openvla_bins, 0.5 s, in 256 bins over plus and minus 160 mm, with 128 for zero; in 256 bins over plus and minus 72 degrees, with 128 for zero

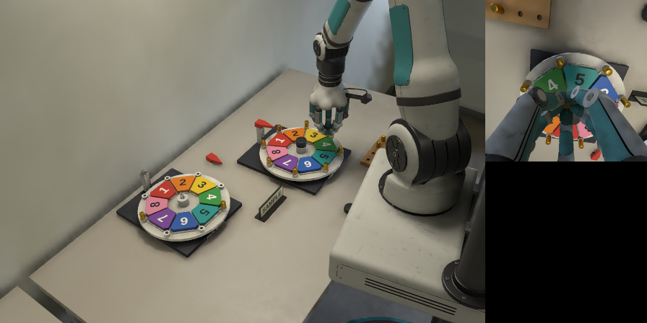R 238 -92 1313, 9 77 64, -98 17 -7, 6, tips 0 -10 146, 10 -3 146, 7 9 146, -7 10 146, -11 -3 146. Base. Camera 912, -7 -77 -63

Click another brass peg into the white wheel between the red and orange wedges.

13 147 118 128 131 130 33 128 128 128 128 128 128 128 128 128 128 128 128 128 128 128 128 128 128
